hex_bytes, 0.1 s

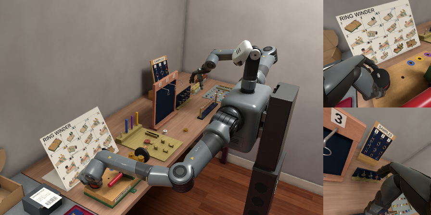R 268 853 1965, -1 100 0, -50 -1 87, 96, tips 17 -11 122, 29 104 124, 6 105 125, -13 40 67. L -273 1002 1132, 22 93 31, 83 -2 -55, 28, tips 17 -16 123, 26 -75 125, 6 -45 63, -14 -42 57. Base. Camera 1069, 2 47 88, 100 -4 0

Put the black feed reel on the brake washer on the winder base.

80080080080080080000C8008008008008008008008008008008008007F9809803800800800DE47E086E81B806793826800800800800800800800800800
